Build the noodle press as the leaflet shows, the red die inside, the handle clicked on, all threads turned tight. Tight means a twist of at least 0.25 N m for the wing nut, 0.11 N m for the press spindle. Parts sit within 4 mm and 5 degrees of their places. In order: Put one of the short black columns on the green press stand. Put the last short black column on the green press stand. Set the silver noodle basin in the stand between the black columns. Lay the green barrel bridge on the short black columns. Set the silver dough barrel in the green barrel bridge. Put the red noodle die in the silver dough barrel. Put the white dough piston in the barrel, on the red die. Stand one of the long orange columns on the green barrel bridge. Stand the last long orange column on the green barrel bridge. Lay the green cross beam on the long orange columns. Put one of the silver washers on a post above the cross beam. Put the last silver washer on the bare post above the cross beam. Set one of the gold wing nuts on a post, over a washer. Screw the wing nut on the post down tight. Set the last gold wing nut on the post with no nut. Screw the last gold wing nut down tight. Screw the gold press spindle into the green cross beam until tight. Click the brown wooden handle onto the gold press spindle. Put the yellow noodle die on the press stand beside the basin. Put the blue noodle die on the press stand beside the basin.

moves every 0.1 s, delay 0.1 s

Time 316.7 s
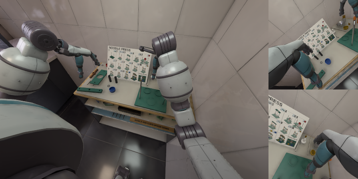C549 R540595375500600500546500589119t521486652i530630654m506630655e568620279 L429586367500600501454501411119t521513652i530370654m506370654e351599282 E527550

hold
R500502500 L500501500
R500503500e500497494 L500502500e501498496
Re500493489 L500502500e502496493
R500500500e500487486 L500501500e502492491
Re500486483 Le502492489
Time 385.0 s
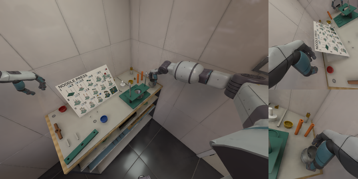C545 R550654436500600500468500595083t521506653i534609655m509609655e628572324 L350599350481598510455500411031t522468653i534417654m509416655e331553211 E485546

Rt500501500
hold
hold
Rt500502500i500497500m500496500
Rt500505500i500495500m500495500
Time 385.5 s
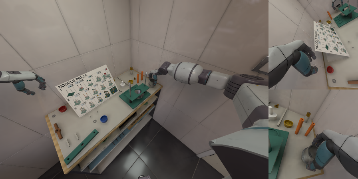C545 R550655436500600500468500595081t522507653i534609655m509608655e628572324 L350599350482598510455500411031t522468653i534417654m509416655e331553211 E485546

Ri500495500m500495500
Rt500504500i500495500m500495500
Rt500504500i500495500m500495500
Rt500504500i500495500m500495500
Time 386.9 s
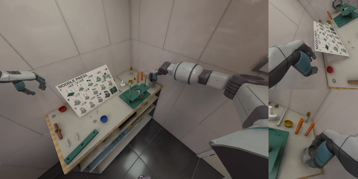C545 R550655436500600500468500595056t522519653i534595655m509595654e628572324 L350599350482598510455500411031t522468653i534417654m509416655e331553211 E485546

R498475500
R495469500500499500500
R485468499499496500500
R471467499499492500500
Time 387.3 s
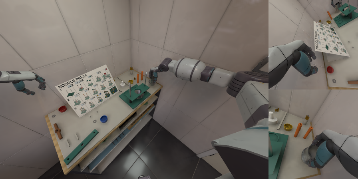C545 R548644436500600500466500594056t522518653i534595655m509595654e629568324 L350599350481598510455500411031t522468653i534417654m509416655e331553211 E485546

R459469499499488500500
R453472498500486499500e481492517
R451475496500484499500e479492518
R449477492500483500500e478493517
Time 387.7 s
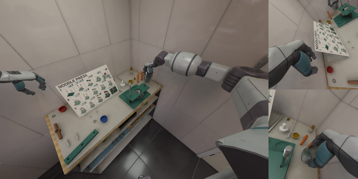C545 R530632435501600500449500586056t522518653i534595655m509595655e622565331 L350599350481598510455500411031t522468653i534417654m509416655e331553211 E485546

R451480488499483500500e479496515
R454481483499482500500e482496513
R459485477499481500500
R465487471500481500500
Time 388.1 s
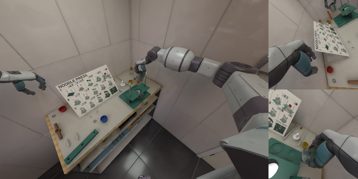C545 R511625428502600500429502570056t522518653i534595655m509595655e615563336 L350599350482598510455500411031t522468653i534417654m509416655e331553211 E485546

R474489466500481500500
R483493462499481501500
R493496458499481501500
R502498456499481501500e519499488
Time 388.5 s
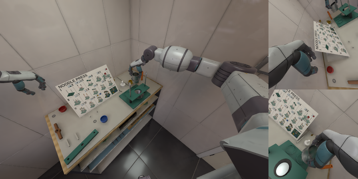C545 R503622414502600501413501549056t522518653i534595655m509595655e617564335 L350599350482598510455500411031t522468653i534417654m509416655e331553211 E485546

R510501456499482501500e523498485
R515504457499483501500e524499482
R515505463499485501500e521502484
R512504472499489501500e515502488
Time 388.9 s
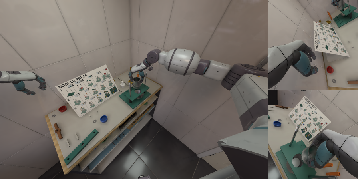C545 R507623397500600502404500526056t522518653i534595655m509595655e626563329 L350599350482598510455501411031t522468653i534417654m509416655e331553211 E485546

R508505483498493501500e509502493
Rt502525496
R501500499
hold
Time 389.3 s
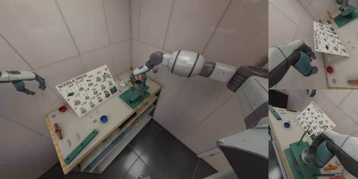C545 R509624392499600500402499520056t522518653i534595655m509595655e628564326 L350599350482598510455500411031t522468653i534417654m509416655e331553211 E485546

hold
hold
R500505500500500499500
R500510500
R500512500500500499500
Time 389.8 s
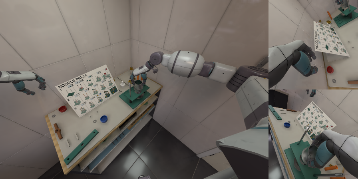C545 R509625392500600500402500520056t522518653i534595655m509595655e627565327 L350599350481598510455500411031t522468653i534417654m509416655e331553211 E485546

R500509501501500499500
R500507500
R500506499
R501506500
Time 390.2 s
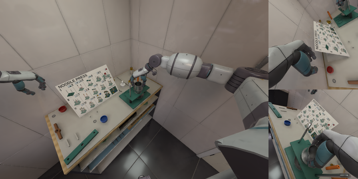C545 R509629392501600501402501520056t522518653i534595655m509595655e627566326 L350599350481598510455500411031t522468653i534417654m509416655e331553211 E485546

R500506500
R500504500
hold
hold
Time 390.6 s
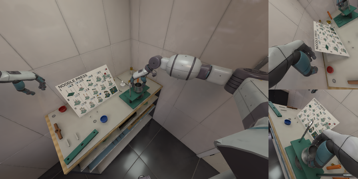C545 R509631392501600501402501520056t522518653i534595655m509595655e627567326 L350599350482598510455500411031t522468653i534417654m509416655e331553211 E485546

hold
R501507500
R501513500
R501516500
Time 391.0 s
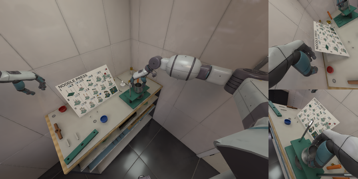C545 R509634392501600501402501520056t522518653i534595655m509595655e627568326 L350599350482598510455500411031t522468653i534417654m509416655e331553211 E485546

R500511501
hold
hold
hold
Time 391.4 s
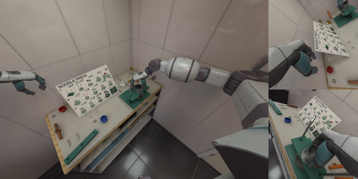C545 R509637392501600501402501520056t522518653i534595655m509595655e627569326 L350599350481598510455500411031t522468653i534417654m509416655e331553211 E485546

hold
R500501500t501519497i499491499m500491498 L493506501499501500500t500502500i500498500m500498500
R500502500t500506500i500497500m500497500 L485514502499502499500t500505500i500495500m500495500
R500501500t500499500i500501500m500501500 L476525503498504499500t500509500i500491500m500492500
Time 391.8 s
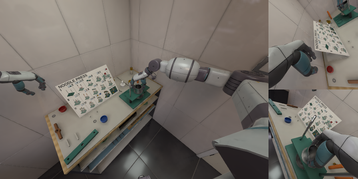C545 R509637393501600501402501520057t522518653i534595655m509595655e626569326 L347601351482598509454500411035t522469653i534415654m509414655e331554211 E485546

L473534504498505499500t500510500i500490500m500490500
R500500500i500501500m500501500 L476542506499506499500t500511500i500489500m500489500
R500498501t500499500i500501500m500501500 L483547507500507500500t500511500i500489500m500489500
R500489501t500498500i500503500m500503500 L493550506500507501500t500508500m500492500
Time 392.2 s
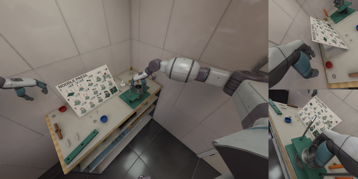C545 R509637392501600501402501520061t522516654i534597655m509597655e627569326 L338618353484598509446499416061t521482653i534401654m509401655e332560215 E485546

R500480501t500494500i500507500m500508500e501490502 L500551506501507501500t500505500
R499473501t500492500i499509500m500510500e501487502 L505551507501506501500
R497474504501499500500t499495500i499507500e498489504 L506550509501506502500
R491479517505495499500e489494510 L506548511501506501500
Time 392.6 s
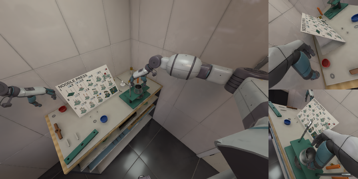C545 R508628394501600502402501520077t522509654i534606655m509606655e627565327 L339638356484598511439499421069t521487653i534397654m509397655e334568220 E485546

R486487530509491498500e480498516 L504545512501506501500
R485493541512488498500e475501519 L501534512501504500500
R488497545513487499500e475503517 L500523509501503500500
R495502546514486499500e479506513 L500511504
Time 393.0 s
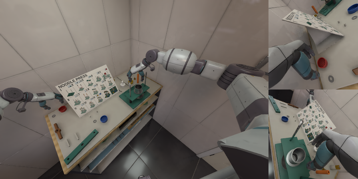C545 R504624408502599516400501505078t521509654i533606655m509607655e618565333 L340653360485598513434500425070t521487653i534397654m509397655e337575226 E485546

R502504544515486500500e483507508
R511509543515486501500e489510503
R517512542515486503500e493512500
R521516541514486503500 L500501500
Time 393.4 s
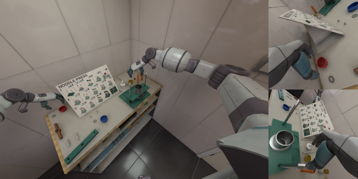C545 R506627428495593535401501485078t521509654i533607655m509607655e612569337 L340654361485598514434500425070t521487653i534397654m509397655e337576227 E485546

R522517538513487503500 L500501501
R519513530510490502500
R513510520507493502500
R506504510504496501500
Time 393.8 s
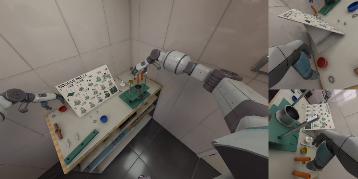C545 R513632440485587546405500470078t521509654i533607655m509607655e609575336 L340654361485598514434500425070t521487653i534397654m509397655e337576226 E485546

R503501504502499500500
hold
hold
L505507499
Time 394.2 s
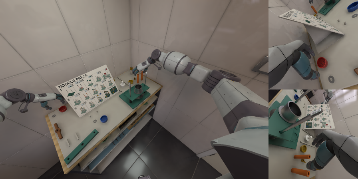C545 R514633442485587548405500469078t521509654i533607655m509607655e609575336 L340654361485598514434500425070t521487653i534397654m509397655e337576227 E485546

L510514498
L512520498e501504501
L510521498
L506519500
